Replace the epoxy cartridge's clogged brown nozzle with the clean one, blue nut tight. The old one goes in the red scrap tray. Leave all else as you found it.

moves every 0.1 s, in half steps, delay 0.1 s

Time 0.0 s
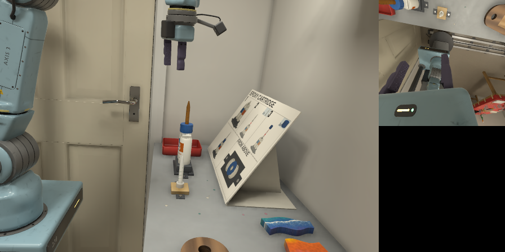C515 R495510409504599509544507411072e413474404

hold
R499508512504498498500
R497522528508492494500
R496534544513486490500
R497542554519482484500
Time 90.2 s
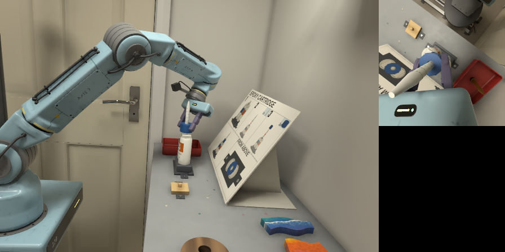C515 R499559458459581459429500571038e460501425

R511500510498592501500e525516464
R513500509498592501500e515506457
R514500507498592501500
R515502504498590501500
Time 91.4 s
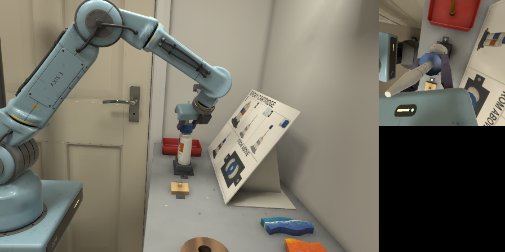C515 R507559459476581554591499542038e449489408

R503500496499524503500
R502500499499514503500
R502500499499508503500
hold
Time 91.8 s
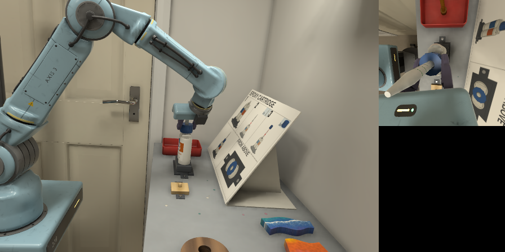C515 R508559459484581557596499528038e445486408

hold
R502500499499512503500
R503500496499522503500
R503500496499524503500
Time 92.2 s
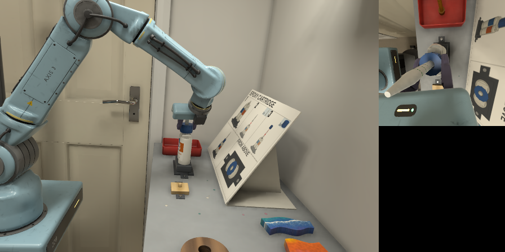C515 R508559458488581558597499522038e443486408

R503500496499522503500
R501500497499516503500
hold
hold
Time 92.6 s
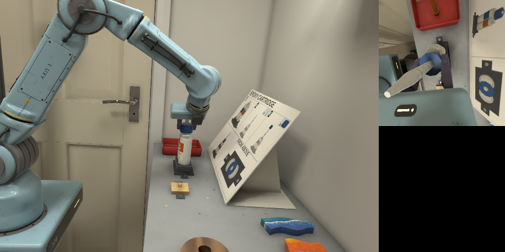C515 R508559458494581559599499512038e440484408

R500500500499506503514
hold
hold
hold
hold
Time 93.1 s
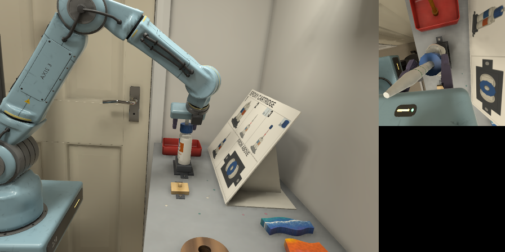C515 R508559458494581559600500510052e440484408

hold
R504498498
R508492494
R511476482
R511458471
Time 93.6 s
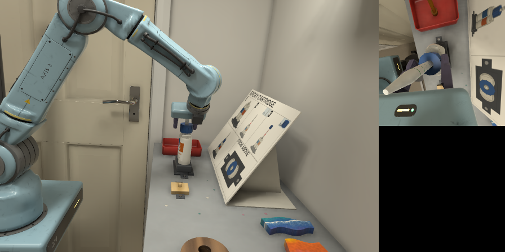C515 R509558457494581559600500509052e440484408

R508444461
R504440452500502500500
R497442442500510500500
R487444435500518500500
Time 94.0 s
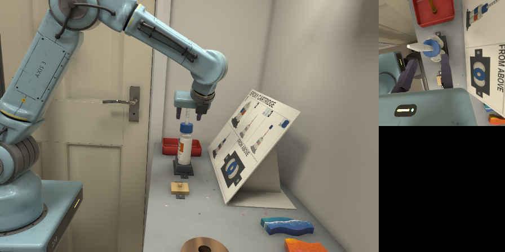C515 R510547449495581559600500508052e437482405

R479452431500526500500
R471458429500530500500
R462468438500532500500
R453478447500534500500
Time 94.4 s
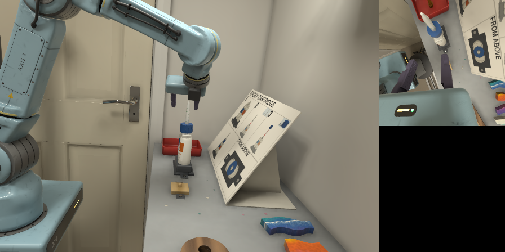C515 R506537434506581559600500490052e424477402

R446486450498534501500
R446488455498532501500
R458492467500524500500
R472494478500516500500
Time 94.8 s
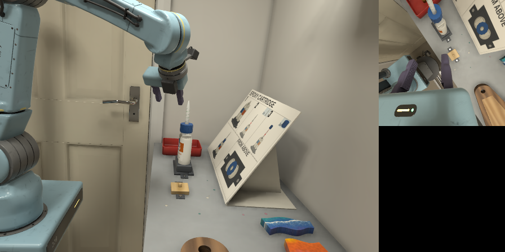C515 R495533423520581555594500466052e406472403

R488498488500508500500
hold
hold
hold
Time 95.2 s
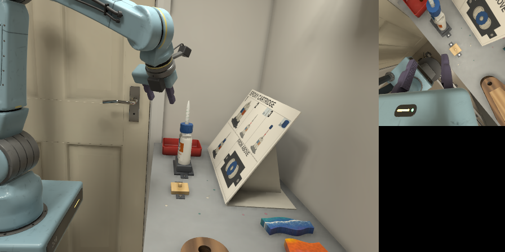C515 R491532420525581554591500458052e400472403

hold
hold
hold
hold
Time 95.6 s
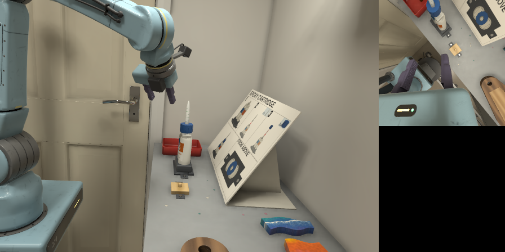C515 R491532420525581554591500459052e400472403

hold
hold
hold
hold
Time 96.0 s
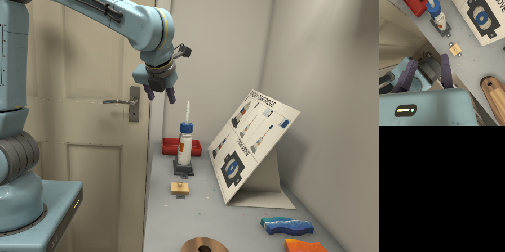C515 R491532420524581554591500459052e400472403

done
